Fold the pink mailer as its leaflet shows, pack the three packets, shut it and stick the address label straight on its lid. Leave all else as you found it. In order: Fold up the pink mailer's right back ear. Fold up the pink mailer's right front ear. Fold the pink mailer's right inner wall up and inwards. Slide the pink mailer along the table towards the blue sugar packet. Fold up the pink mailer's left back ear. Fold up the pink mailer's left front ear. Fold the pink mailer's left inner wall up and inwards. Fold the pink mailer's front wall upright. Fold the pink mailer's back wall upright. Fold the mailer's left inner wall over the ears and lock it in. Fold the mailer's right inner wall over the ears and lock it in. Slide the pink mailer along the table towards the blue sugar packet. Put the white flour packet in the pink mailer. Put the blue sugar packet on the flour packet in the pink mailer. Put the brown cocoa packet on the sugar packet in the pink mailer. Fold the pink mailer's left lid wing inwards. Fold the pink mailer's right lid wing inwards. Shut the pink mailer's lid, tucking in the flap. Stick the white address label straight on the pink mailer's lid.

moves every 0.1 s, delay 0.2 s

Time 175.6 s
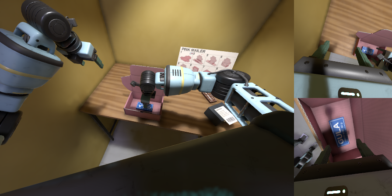C551 R498627349499597526526475593078e575565320 L433567359499587550599508487080e393562281

R549499484499512501500e545497482
R549501489499512501500e543497480
R549500498500512502500e542495478
R549502504499512502500e538495477
R549502512499512501500e533494477
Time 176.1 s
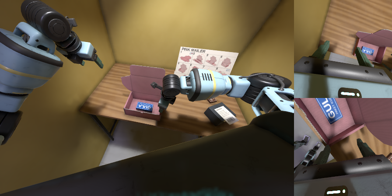C551 R524625340501597525547477585082e599563311 L433567359499587550599509487080e393562281

R548503519500512501500e528493478
R548504522500512501500e525493479
R548504523500512502500
R548503524500512502500
R548504524500512502500
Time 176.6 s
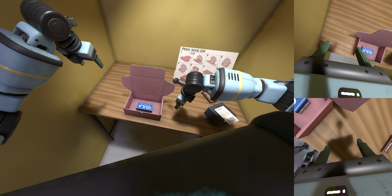C551 R551626347504597524566479572082e617560298 L433567359499587550599509487080e393562281

R548504524500512502500
R548503524500512501500
R548503524500512501500
R548504524500512502500
R548503524500512502500e501496499
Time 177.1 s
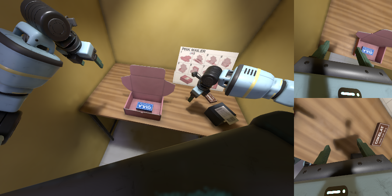C551 R578628360506597522581482555082e624558290 L433567359499587550599509487080e393562281

R548503524500512501500
R548503524500512501500
R548505523500512502500
R548503524500512502500
R545503522500511501500
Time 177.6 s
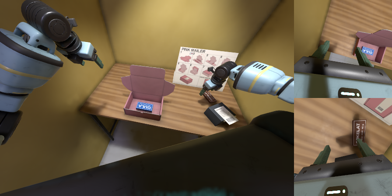C551 R604631373508598520592486535082e624558290 L433568359499587550599509487080e393562281

R527502513501507500500
hold
hold
R499500500500500500500
hold
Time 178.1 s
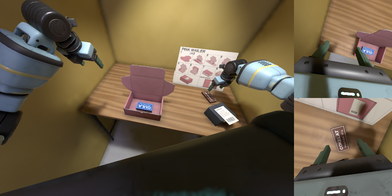C551 R622632381508598519597488521082e620560295 L433567359499587550599509487080e393562281

hold
R499518500498499503500
R499535499496499507500
R499540498496499508500
R499535499497499506500
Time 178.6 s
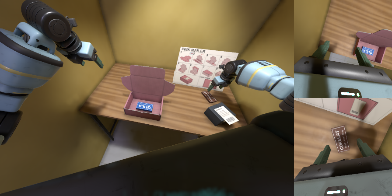C551 R622635381506598518597490521082e619562296 L433567359499587550599509487080e393562281

R499528499
R499521499499500501500
R501511500
hold
hold
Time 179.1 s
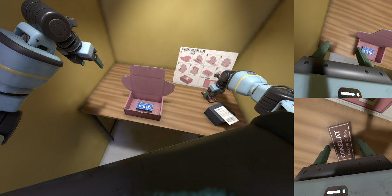C551 R622652380497599513597500523082e609571302 L433567359499587550599509487080e393562281

R499499500500500500497
hold
R500500500500500500497
hold
R500500500500500500497
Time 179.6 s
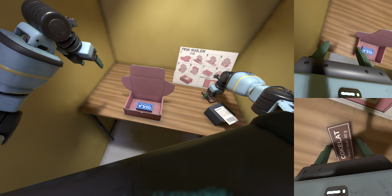C551 R621653380497599513597500523079e609572302 L433567359499587550599509487080e393562281

hold
R500500500500500500497
hold
R500500500500500500497
hold
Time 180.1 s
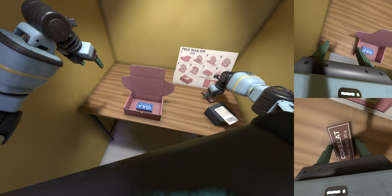C551 R622653380497599513597500523070e609572302 L433567359499587550599509487080e393562281

R500500500500500500497
hold
R500500500500500500497
hold
R500500500500500500497
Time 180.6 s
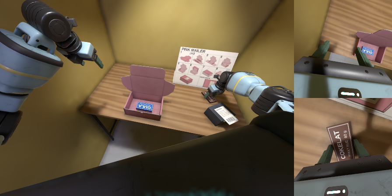C551 R622653380497599513597500523064e609572302 L433567359499587550599509487080e393562281

hold
R500500500500500500497
hold
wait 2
R500486500502500499500e515488493
R500471500504500498500e526479486
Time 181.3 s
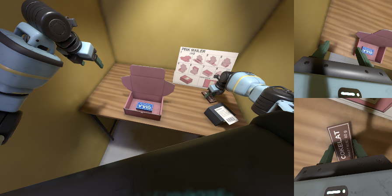C551 R622653380497599513597500523057e609572302 L433567359499587550599509487080e393562281

R500461499508500497500e532475478
R498456499511500496500
R491460495511503496500
R481468491509508498500
R469479486505513501500
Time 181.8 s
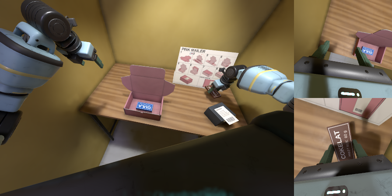C551 R621635380503596526597491521057e621562293 L433567359499587550599509487080e393562281

R460489482503518503500
R455496479502520505500
R454498477502521505500
R454499477501521505500
R453499478501521506500e495502508
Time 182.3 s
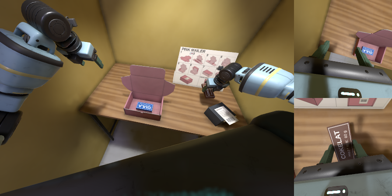C551 R602627371509594533599494491057e628557285 L433567359499587550599509487080e393562281

R453499478501521506500e492502511
R453498477501521505500
R453498477502521505500
R453500477502521505500
R453498478502521505500
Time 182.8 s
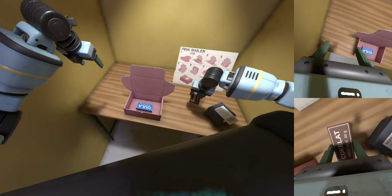C551 R576626359513594531588503453057e625559289 L433567359499587550599509487080e393562281

R453498477501521505500e477510522
R454499477501521505500e474511523
R453498478502521505500e470513523
R453499479502521505500e466515522
R454499482502521505500e463516521
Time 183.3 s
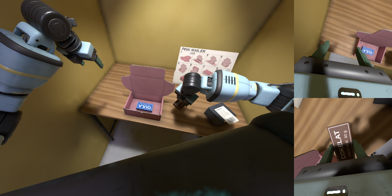C551 R550625346517594529563513423057e614565300 L433567359499587550599509487080e393562281

R453501488501521505500e459516520
R453500495501521505500e456515519
R453500502502521505500e454513516
R453503508502520505500e452512513
R453502515502520505500e451508511
